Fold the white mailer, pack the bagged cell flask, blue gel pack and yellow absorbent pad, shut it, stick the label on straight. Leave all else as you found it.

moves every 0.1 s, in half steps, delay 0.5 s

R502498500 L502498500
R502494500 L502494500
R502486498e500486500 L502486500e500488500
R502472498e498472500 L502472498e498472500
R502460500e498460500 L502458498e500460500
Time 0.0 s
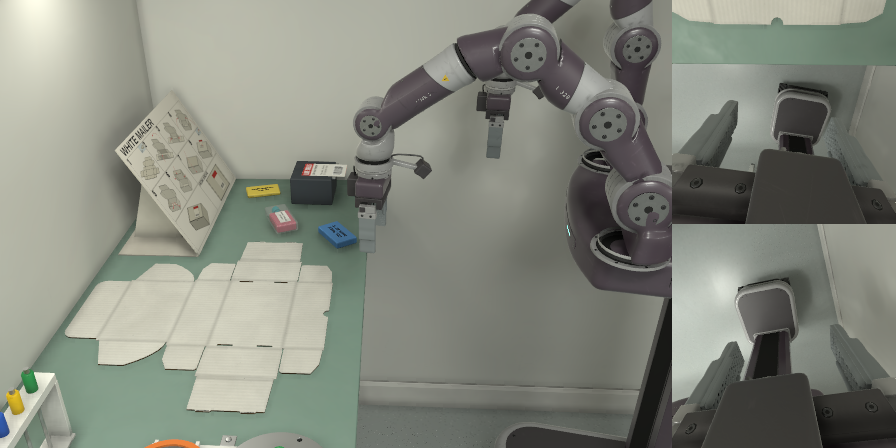C529 R585645596500600499525501597094e640544588 L513656521500600500526500597094e572565507

R502450500e504458501 L502450500e502456500
R502448498e506458499 L502446500e502456500
R502452498e502458500 L502452500e502458500
R502458500e498458500 L502458498e500460500
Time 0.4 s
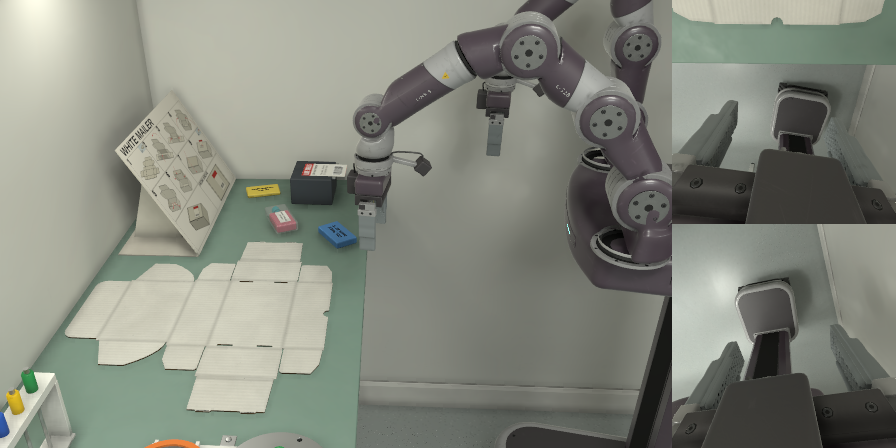C529 R584643595500600499525501597094e640544588 L513654521500600500526500597094e572564507

R502458500e498458500 L502458500e500460500
R502458500e500458500 L502456500e500458500
R502458500e500458500 L502456500e500458500
R502458500e498458500 L502458498e498460500
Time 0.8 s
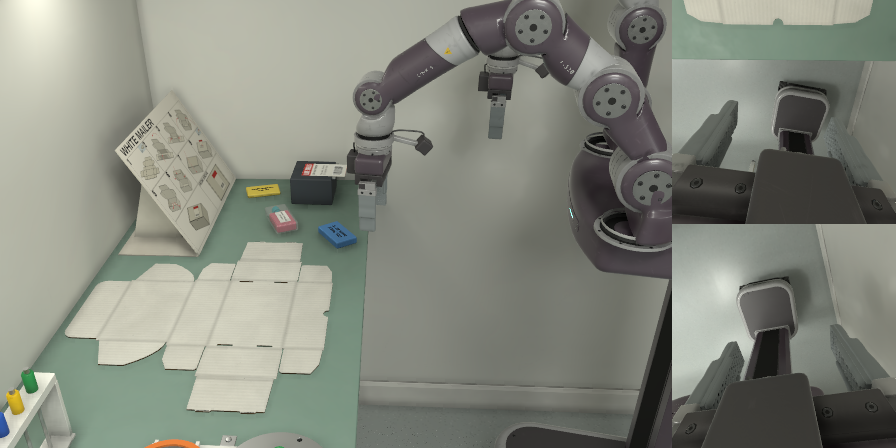C529 R584632595500600499525501597094e641535587 L513644521500600500526500597094e573555507

R502460498e498458500 L502460498e498460500
R502460498e498458500 L502458498e500460500
R502458500e500458500 L502458500e500460500
R502456500e500458500 L502458500e500458500
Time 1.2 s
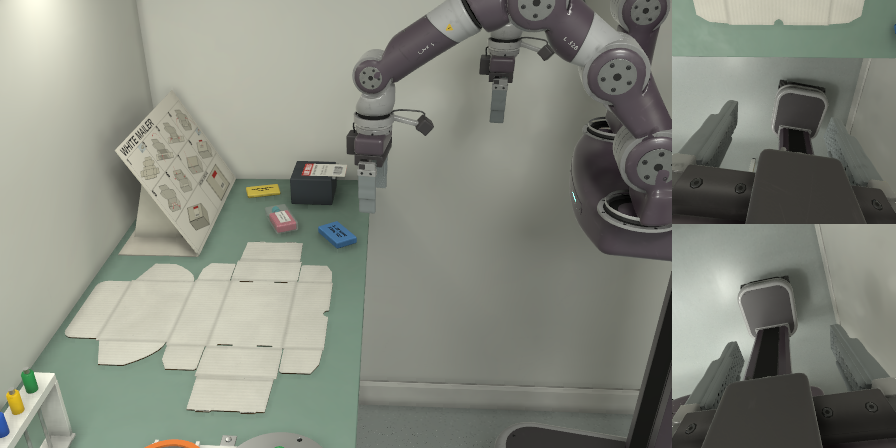C529 R584623596500600499525501597094e641526587 L513635521500600500526500597094e573546507

R502460500e498458500 L504462501e498460502
R502472498e489460502 L502470500e496464501
R504486499e492476501 L502482500e496478501
hold
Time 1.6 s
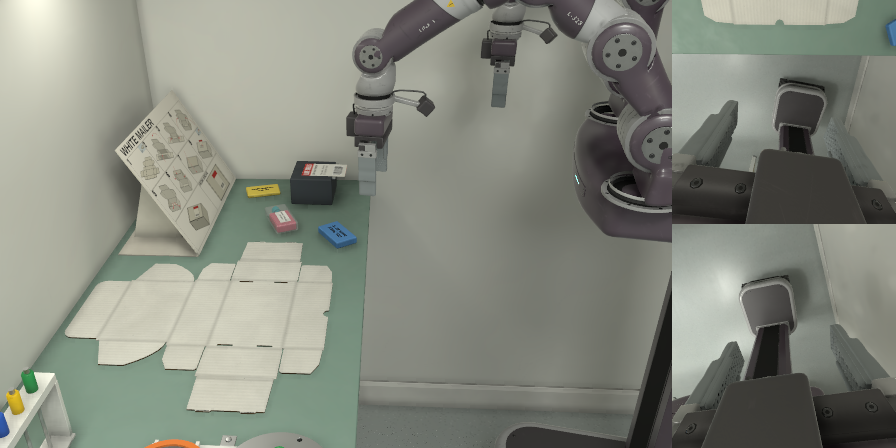C529 R584616595500600499525501597094e641517587 L513627521500600500526500597094e573537507

R502496500 L502498498
hold
hold
hold
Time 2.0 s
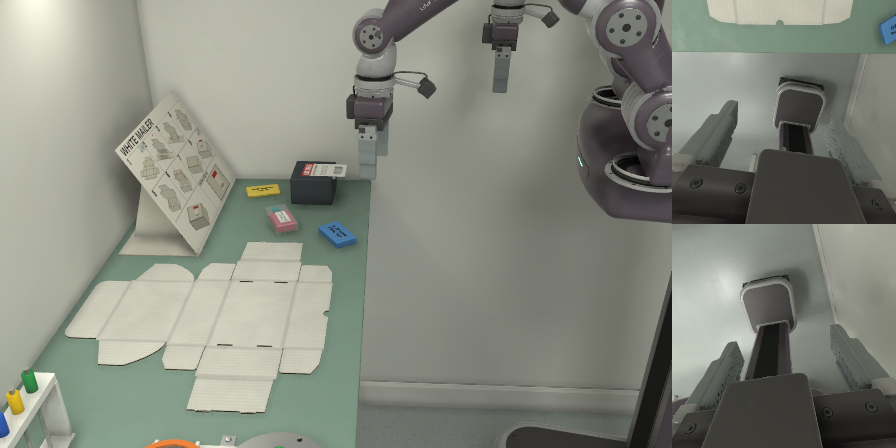C529 R584608595500600499525501597094e640508588 L513619521500600500526500597094e572529507

B503501501
B510504503
B519509506
B529513509
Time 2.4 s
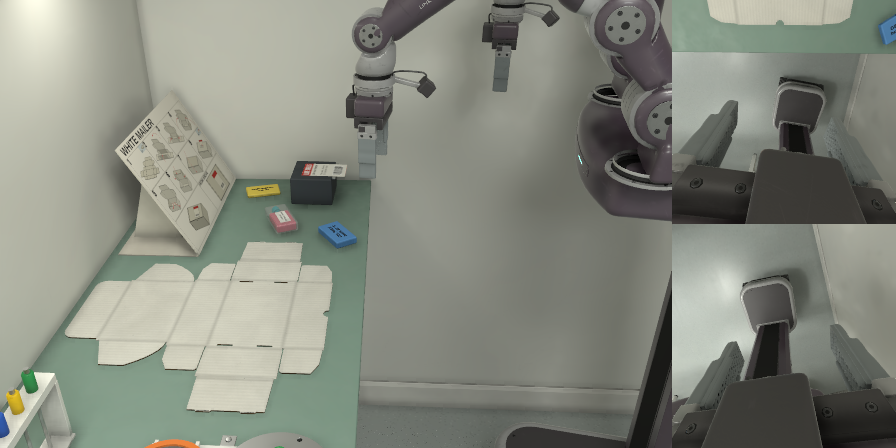C529 R584608596500600499525501597094e640507588 L513619521500600500526500597094e572528507

B538517511
B546520514
B552524516
B556526518
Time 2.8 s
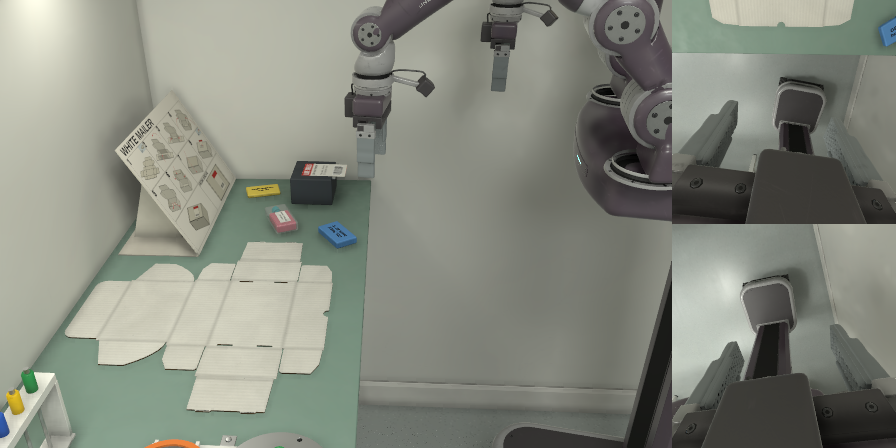C529 R583607595500600499524501597094e638507587 L512618520500600500525500597094e570528506

B560527518
B562528519
B562528519
B560528519
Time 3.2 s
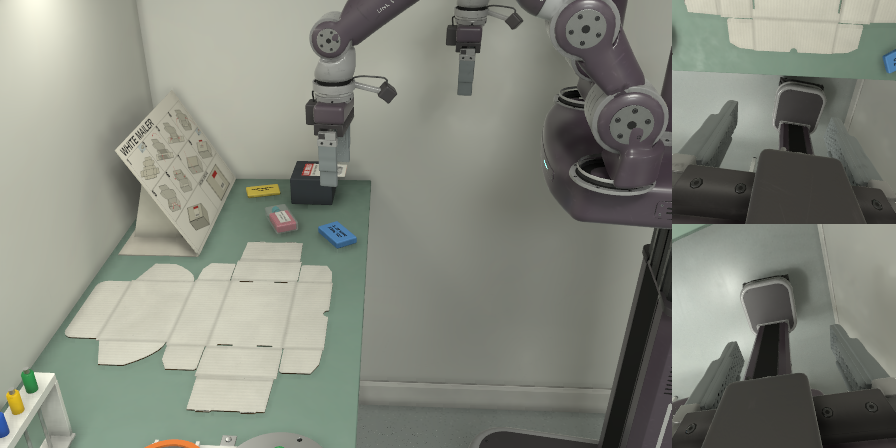C529 R561607589500600499521501598094e620507584 L493619512500600500522500598094e555528501

B557526518
R506498499 B553524516
B547521514
B539518512
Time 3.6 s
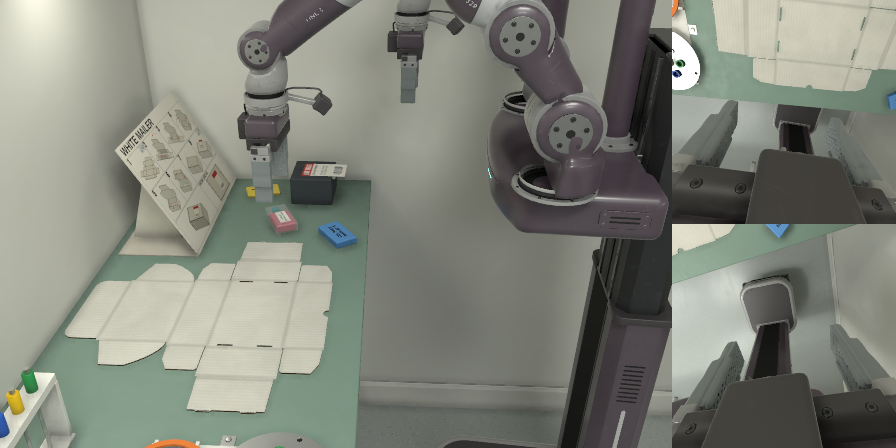C529 R530608579500600499515501599094e590507577 L466619498500600500516500599094e529528491

B531514510
B522510507
B513505504
hold
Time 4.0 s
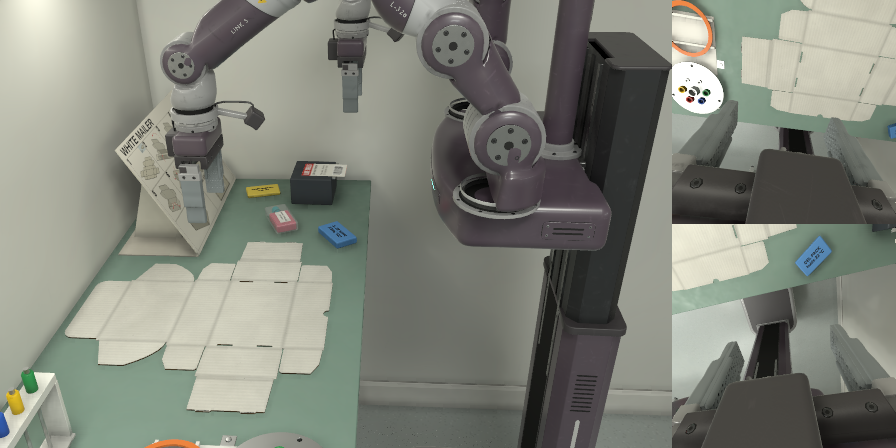C529 R502608568501600499510500599094e561507569 L442619484500600501511499599094e506528480

hold
hold
hold
hold
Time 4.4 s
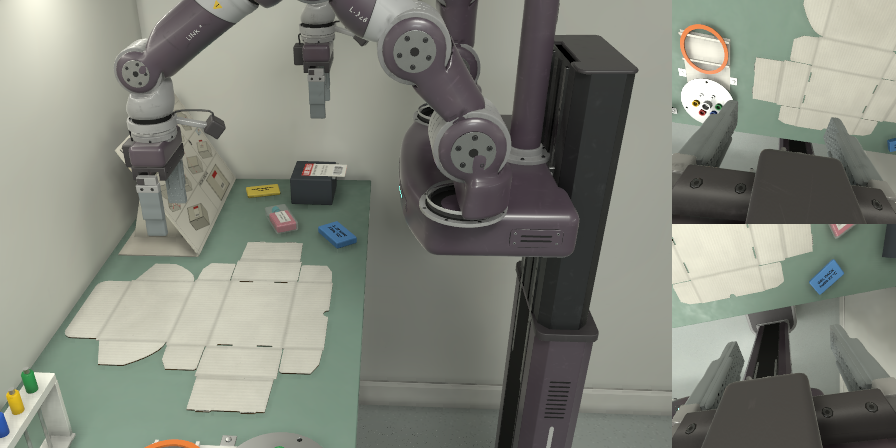C529 R488608561501600500508500600094e546507564 L431619476500600501508499600094e493527473

hold
hold
hold
hold
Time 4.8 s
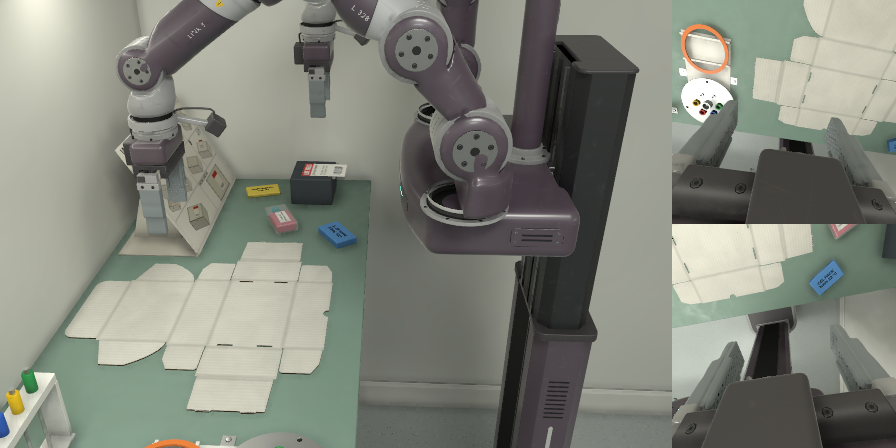C529 R489607562500600499508501600094e544507564 L432619476500600500508500600094e492527472

hold
R478532500500500500496 L499528504500500500496
R451566502498500500492 L494558509502500500492
R437582502 L492572511
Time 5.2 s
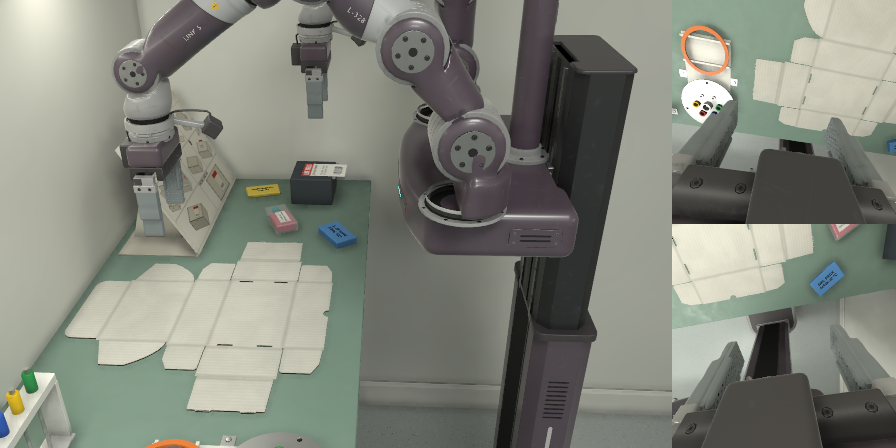C529 R487608562501600499508501600094e543507564 L430619476500600500508500600094e491528472

R437582502498500502497 L492570511502500500497
R441582502 L496568512502500500500
R445580503497500504496 L498566512502500500496
R445580503 L498566512
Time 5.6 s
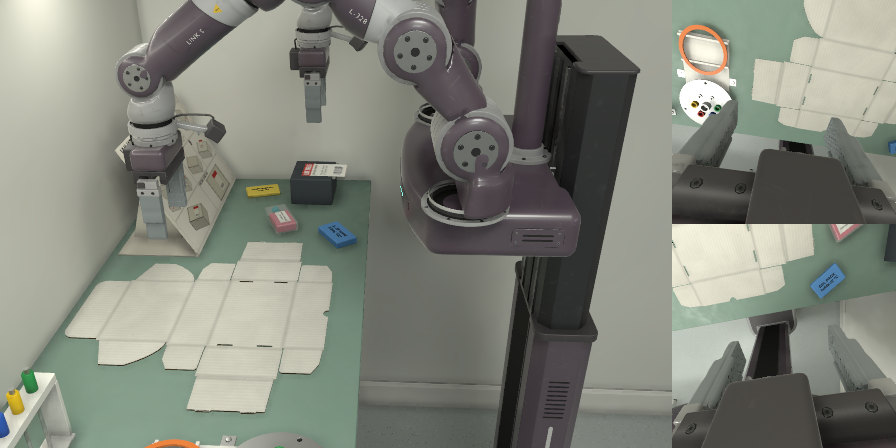C529 R485612562501600499508501600086e540508563 L431623477500600500508500600086e490529472

R443580503498500502496 L498568512502500500496
R439580502498500502500 L496570512504500501500
R439582502497500504496 L494570511504500501496
R441582502 L496568510
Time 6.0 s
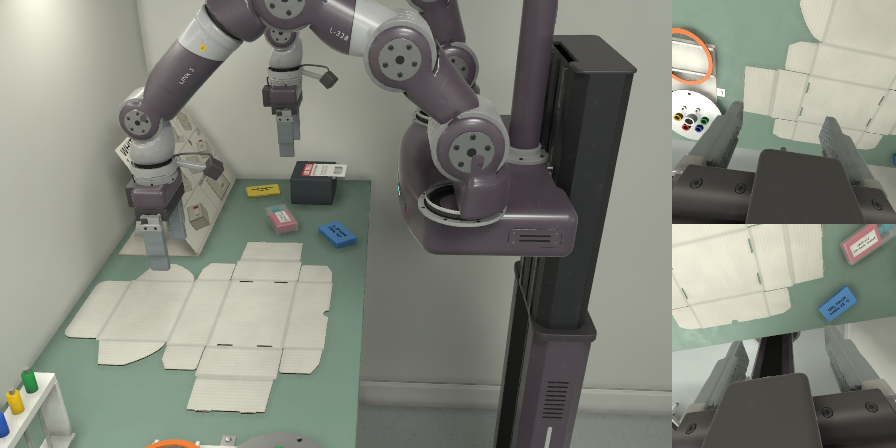C529 R472630562501600498508502600079e517515564 L429639479500600502508498600079e484536473

R441580502499500504497 L496566512502500502497
R443580503498500502500 L498566512
R441580502498500502496 L496568510502500500496
R441582502 L496568510504500501500
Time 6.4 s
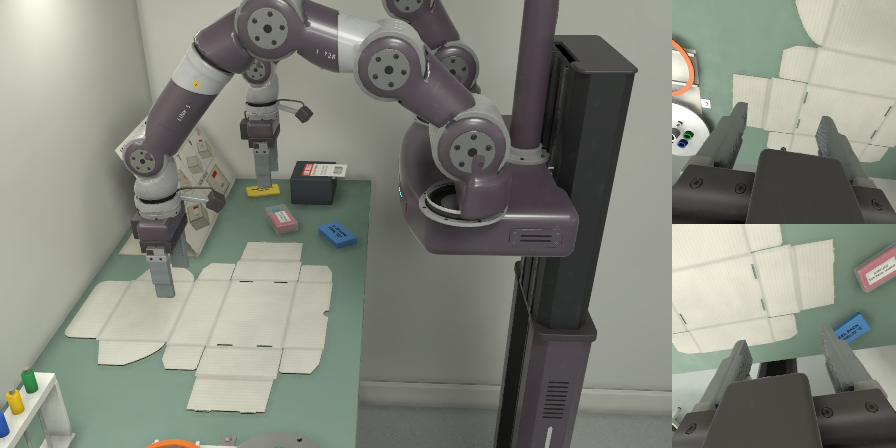C529 R459648563501600496508504600071e498528564 L427654482501600504508496600071e477546475

R439582502497500504496 L496568512504500501496
R441582502 L496568512
R445574503 L496564510
R467546503 L499538506
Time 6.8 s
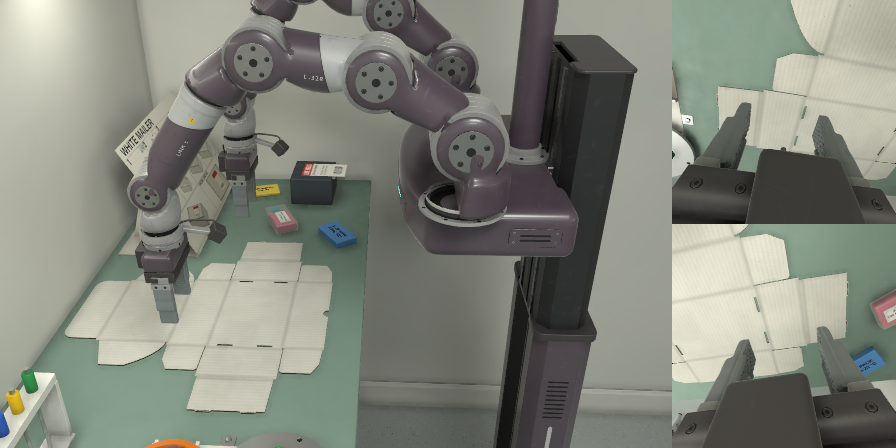C529 R447666563501600495508505600064e484545565 L426669484501600505508495600064e472557476

R490516500 L502510502
hold
hold
L502498500
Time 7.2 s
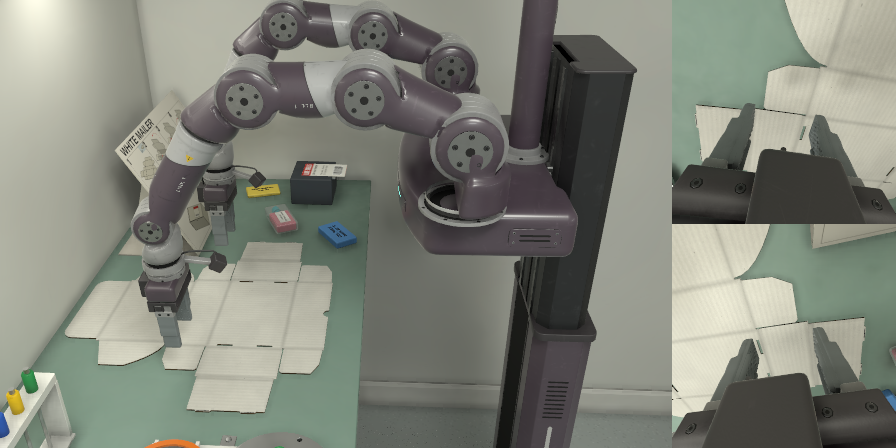C529 R434684564501600493508507599060e475565566 L425684486501600506508493599060e468571477

hold
R498520498 L498518498
R497558491 L497552495
R498572488 L499564496
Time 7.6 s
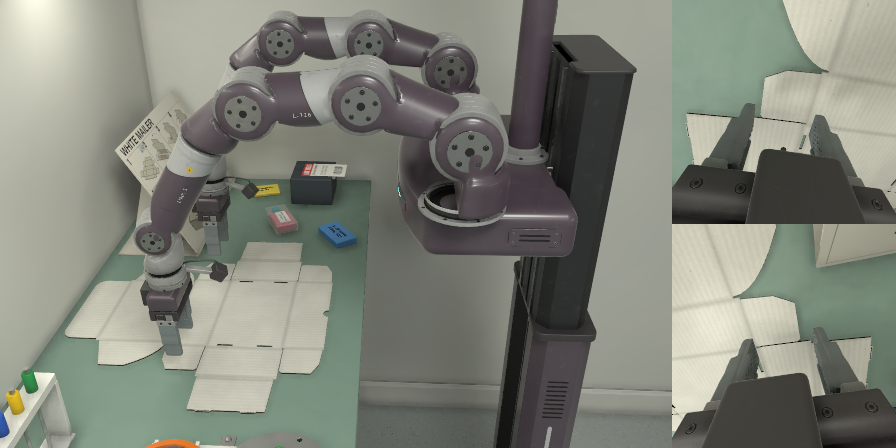C529 R431688564500600493508507599060e473573566 L425687487501600507508493599060e467575478

R500556490 L498548500
R501530492 L501526504
R504510490 L504508511
R502506486 L506506515
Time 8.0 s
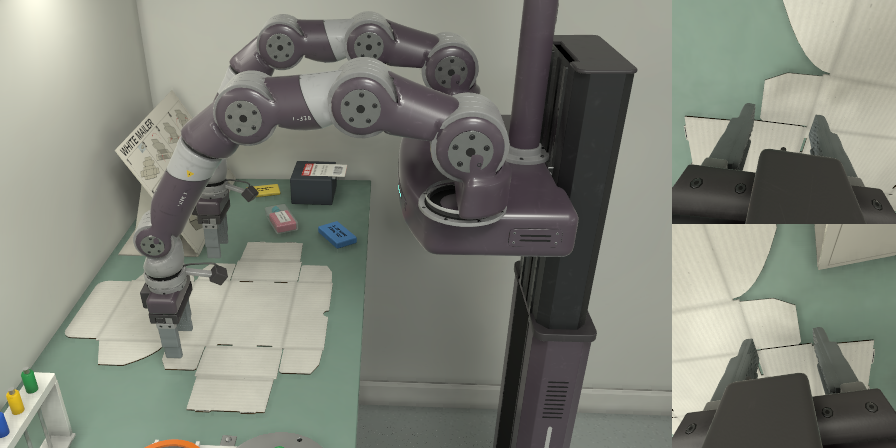C529 R431691563500600493508507599060e473575566 L424690487501600507508493599060e467577478

R501504484 L503504517
R501496484 L504496515
R500482486 L504482513
R501462482 L503464517
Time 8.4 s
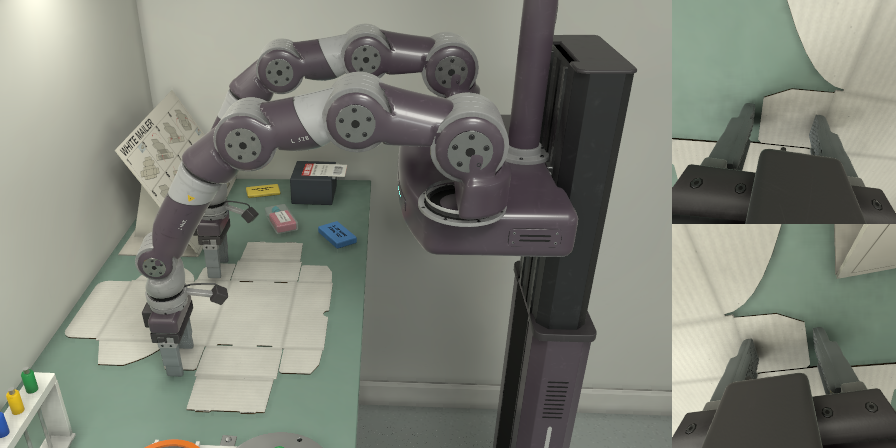C529 R430701562499600494508506599061e472586565 L423699487500600506508494599061e466587478

R502448474 L506450525504500501500
R505456483488500502492 L508454515512500500492
R507478509475500502500 L504476490525500496500
R506502527465500500494 L501502472533500495494
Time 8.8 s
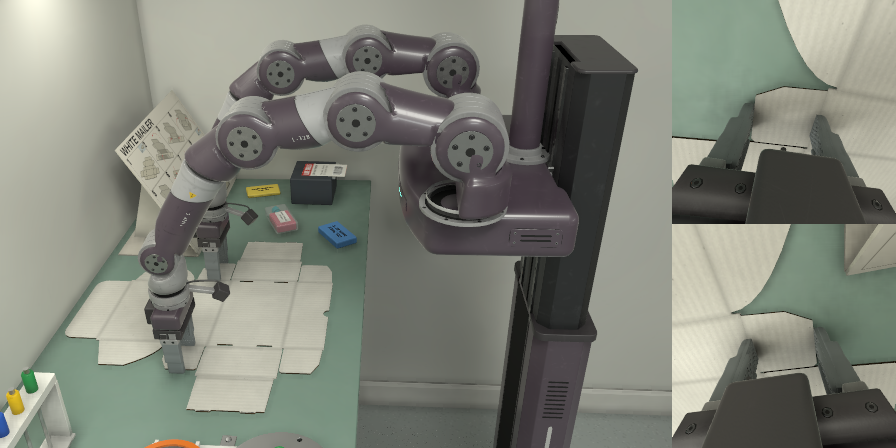C529 R430701560500600495508505600062e472586563 L424699489501600505508495600062e466587479

R500514535463500502500 L497516467537500498500
R504522523465500504500 L500522476535500498500
R504522511467500505500 L504522490535500498500
R504516503473500504500 L504514499527500498500
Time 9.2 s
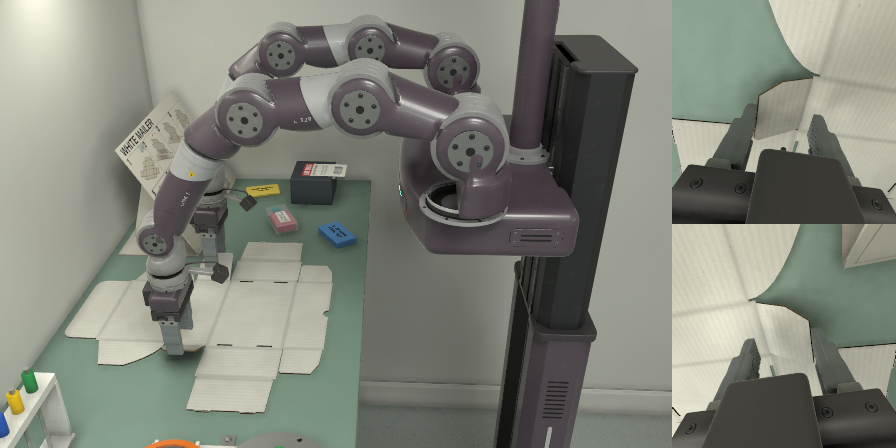C529 R430691558499600491508509599056e473578563 L424690490500600509508491599056e467578480

L502506500514500500500
hold
hold
R502498498
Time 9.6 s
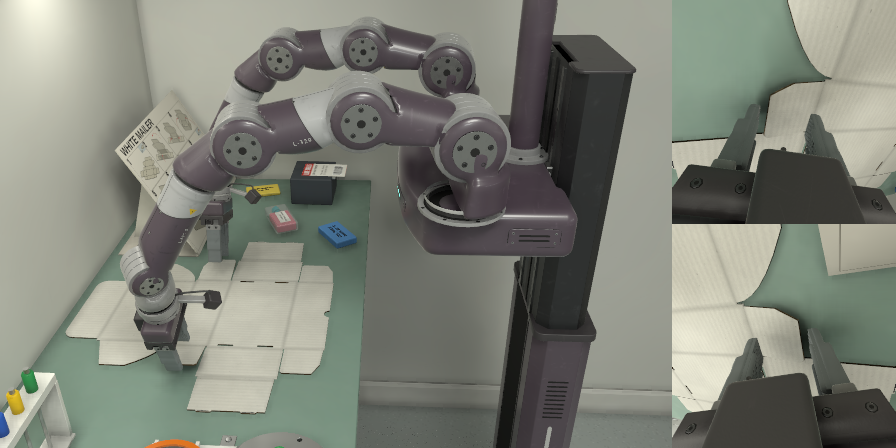C529 R430695564498594466508534594051e473583576 L423694484503594534508466594050e466584467

hold
L504498501
R504496499 L506496501
hold
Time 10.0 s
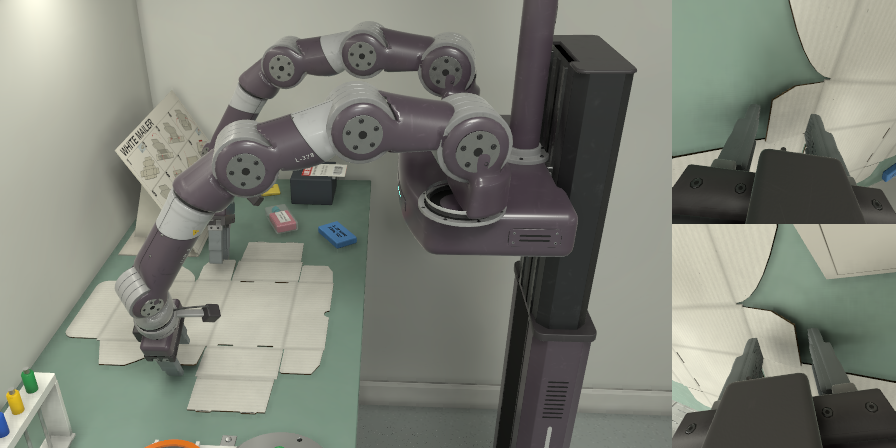C529 R431697564497591458507542590051e474588580 L423695484503590542507457590050e466590463

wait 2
R504500488 L504500513
R504498476 L504498523
R503486472 L504486525
R502472474 L504472523
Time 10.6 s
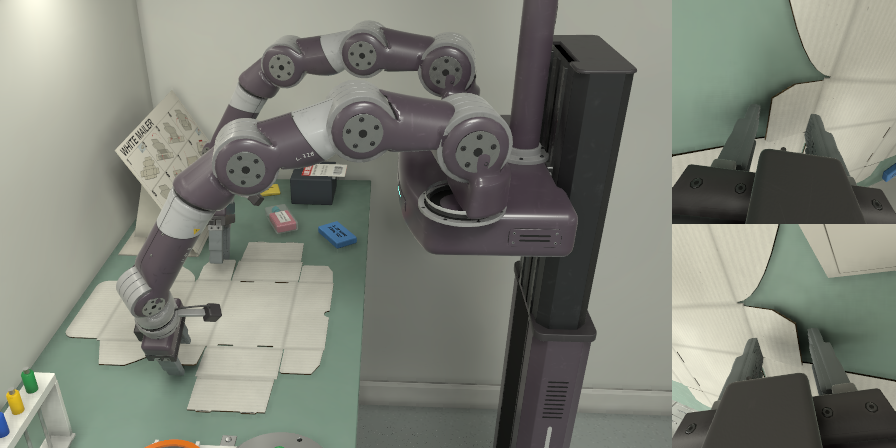C529 R431697564497591458507542590051e474588580 L424695484503591542507458590050e466589463

R502462462498500500500 L506462537
R500460453498500500489 L506460548500500500489
R498472449 L508470550
R498486449498500500489 L508486550502500500490
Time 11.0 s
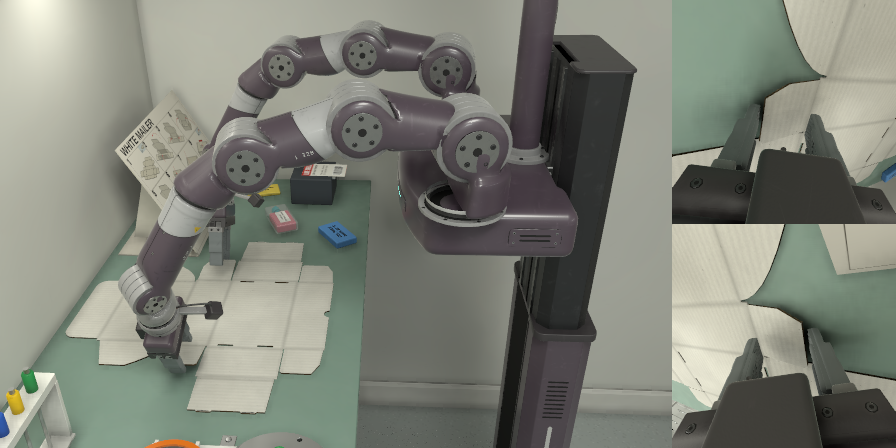C529 R431697561497591458507542590051e474587578 L424695487503591542507458590050e466589464

R498500451 L504500547
R497510455 L505510543
R499522459 L506522539
R498530463 L504530537500500500500
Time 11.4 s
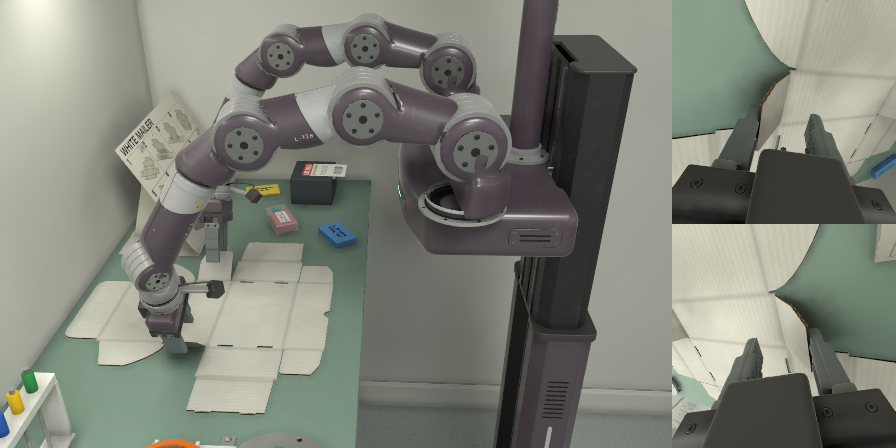C529 R431690554496591458508542591041e473580574 L425688494503591542507458591040e466582469

R499534471 L503534529
R499532482 L503532519
R501520492 L505520509
R502500498502500500503 L504500503500500500503
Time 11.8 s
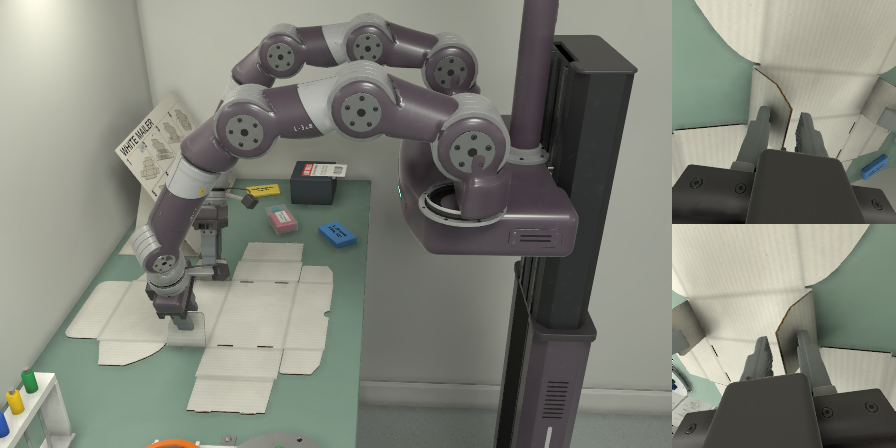C529 R430690544497591458508542590030e473580567 L426688504503591542507458590030e467581475

R503458507508500499500 L503460494492500501500
R505416519518500499508 L501416480482500501505
R508396540525500498500 L500396462475500502500
R517408559527500498506 L503408442473500502506
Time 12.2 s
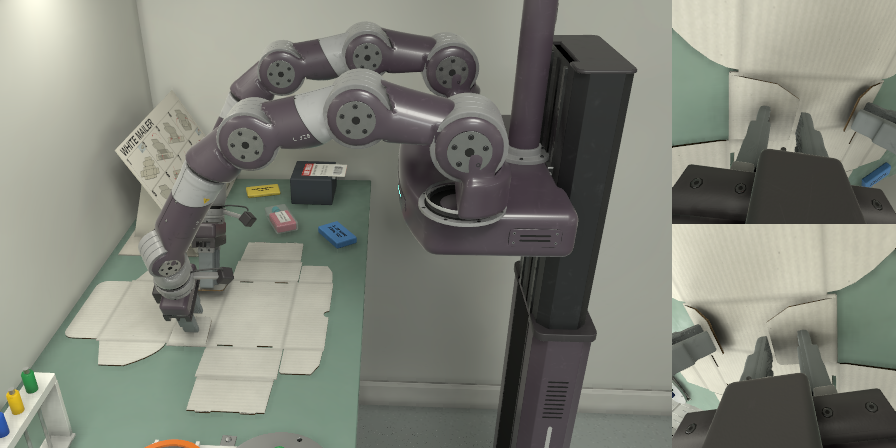C529 R429696538497591458508542590030e472587563 L426694510503591542507458590030e467588479

R534448578525500498500 L517448418475500502500
R552492590521500497505 L535490400480500501506
R564518592515500496500 L547516396484500499500
R573526589512500498505 L555526400488500500505
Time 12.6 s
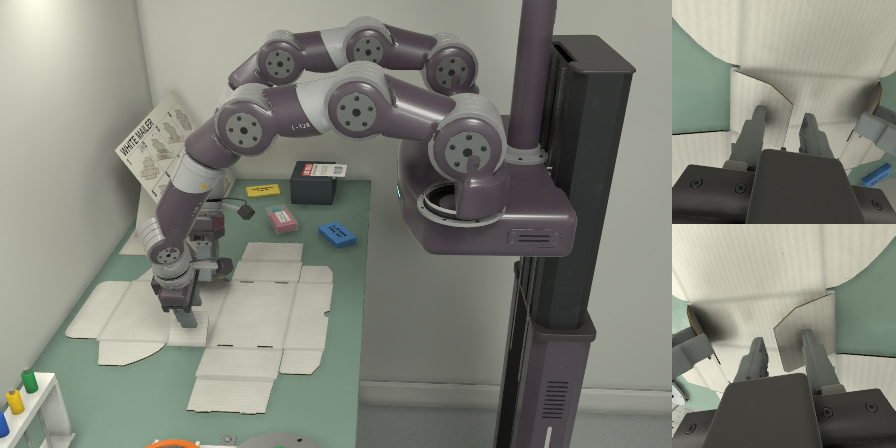C529 R429689540497593464508536593039e473578562 L426687508503593536508464593038e468579480

R577530588512500498500 L561530402488502500500
R579530588511500498505 L563530401488500500505
R577530588511500498500 L561528401490500500500
R572530581511500498500 L558526408490500500500
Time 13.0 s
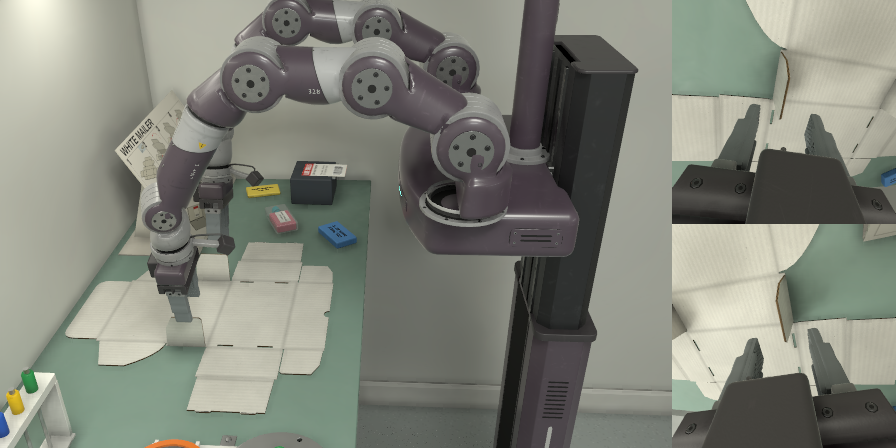C529 R435678555498598480508520598050e477563566 L429676493501598520508480598050e470564476

R547518550508500499500 L538516443492500501500
R521504520 L516506478
hold
hold
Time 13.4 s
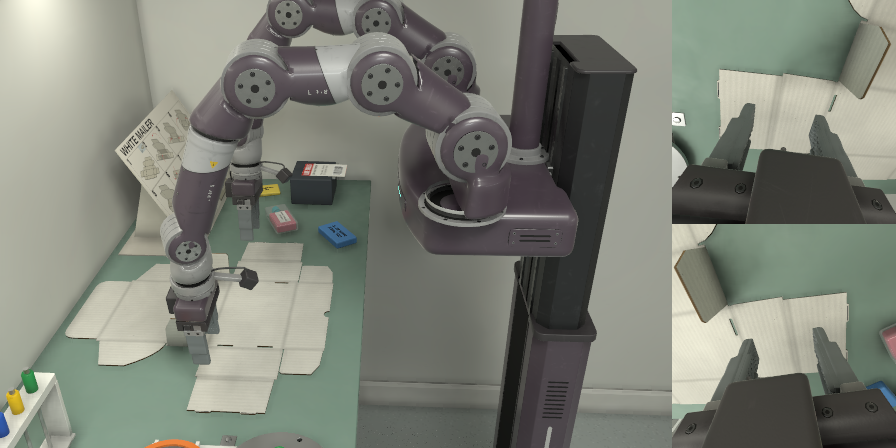C529 R450684573499599488509512599060e479562576 L441683472501599512508488599060e472563466

hold
hold
hold
R502500502
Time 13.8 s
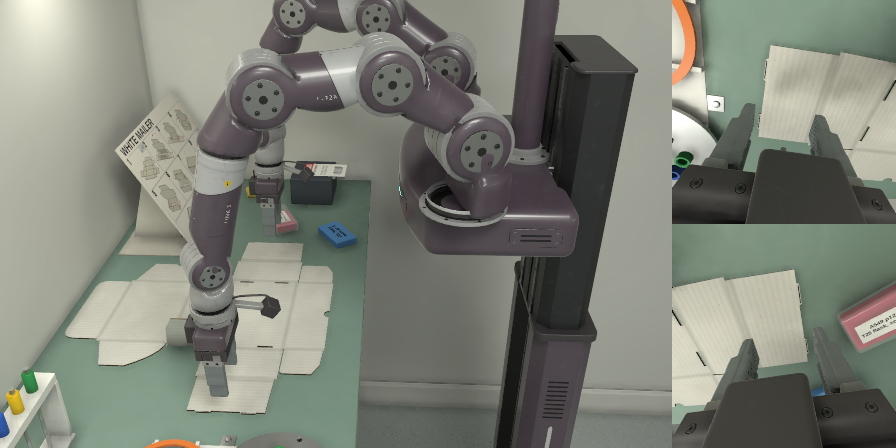C529 R459688584499600493509508599060e481563583 L448686460500600507508493599060e473564458

hold
hold
hold
R501534496e484534501 L502536498
R499568494e473564502 L500570498
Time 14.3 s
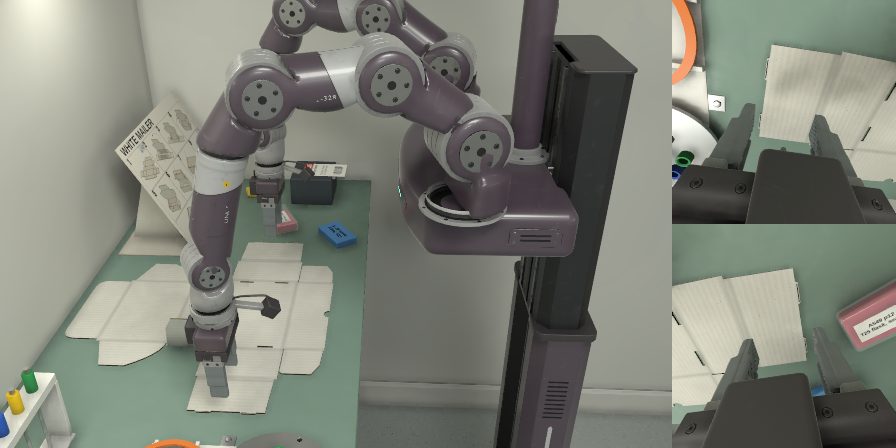C529 R460688584499600493509507599060e481563583 L448686459500600507508493599060e473564458

R499566494 L500568500
R499540494 L501542504
R501516492 L505518509
R504506488 L504506511
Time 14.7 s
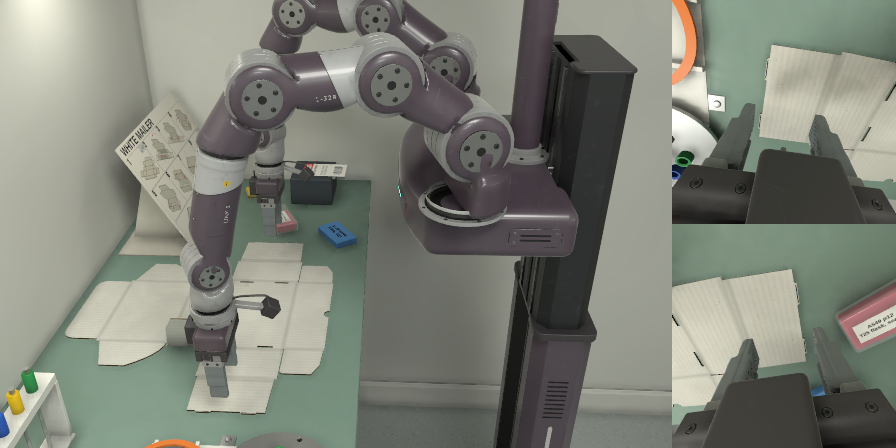C529 R459689585499600493509507599060e481563583 L448687459500600507508493599060e473564458

R503504484 L506504515
R501502484 L503502517
R500490488 L502490512
R499474494 L501474508
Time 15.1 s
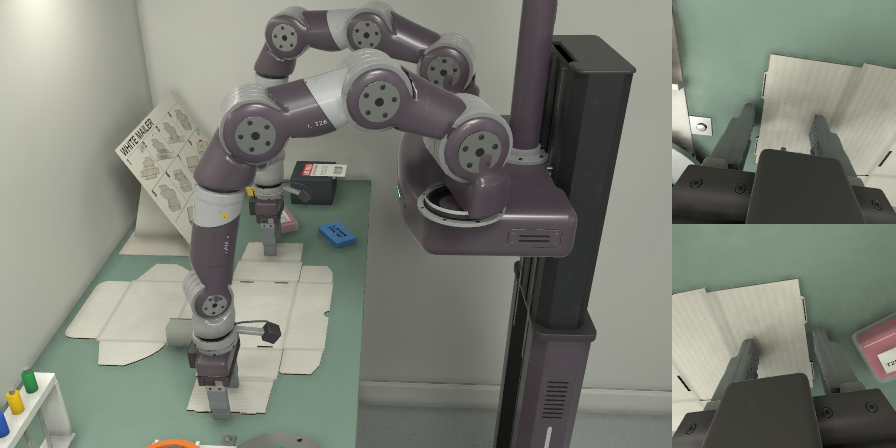C529 R459700583500600493509507599060e477574583 L448699459500600506508494599060e471576458

R502458488 L504458513
R503450482 L507450519
R502450474 L508450526
R499456467 L507456532
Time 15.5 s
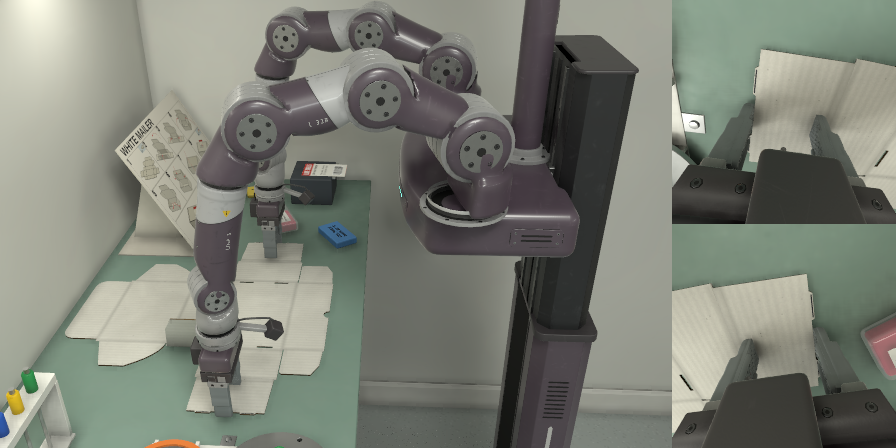C529 R459700581499600495509505599062e476574581 L448699461500600505508495600062e470576460

R498462463 L506462535
R498470461 L506470539
R498478463e504490487 L506478537e498480524
R499482467e503486480 L505482533e498490512
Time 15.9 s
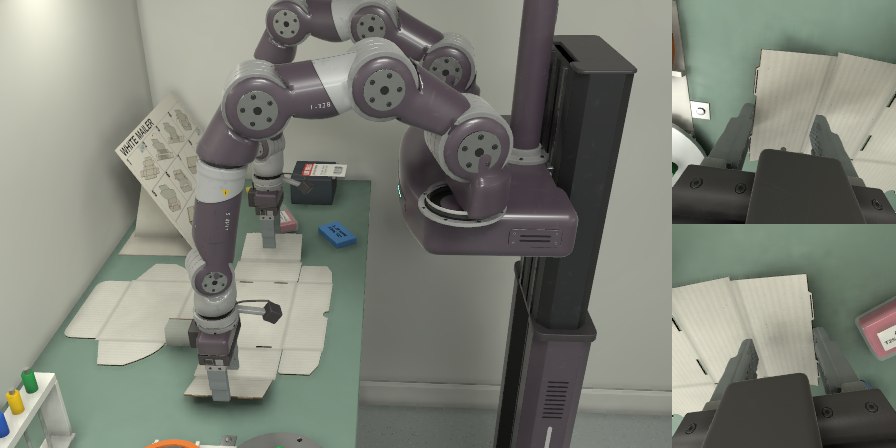C529 R459692580499600495509505599061e478567580 L448690463500600505508495600061e472568461

R501478484 L503478517
R509474497 L508474501
R537484486 L539482506
R571500465 L578498521
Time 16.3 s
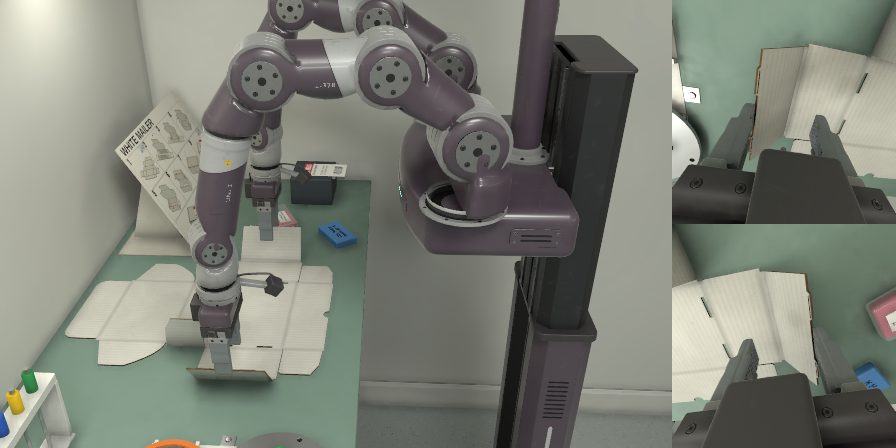C529 R458684573499600495509506599061e479559574 L449683470500600505508495600061e474561466

R586510455 L595510528
R588516456 L595516528
R580536458498500500500 L585536528
R569554463 L571552526
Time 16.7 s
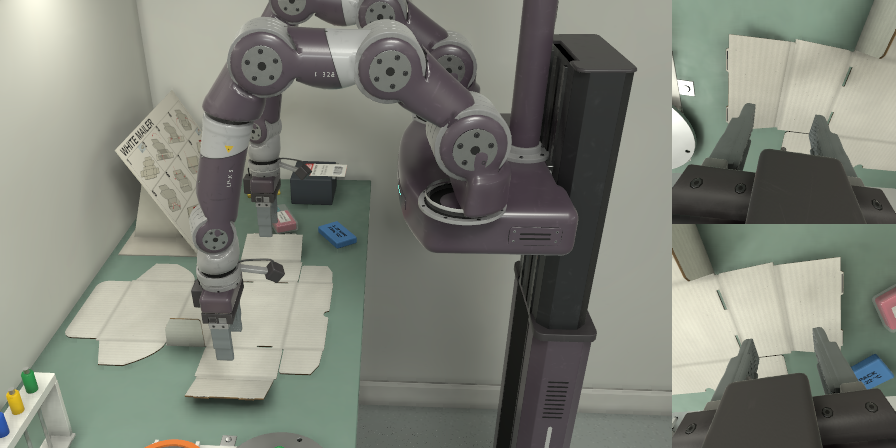C529 R459680570499600494509507599060e480555572 L450678472500600506508494599060e475556468

R542540478 L544540515
R517516493
hold
hold
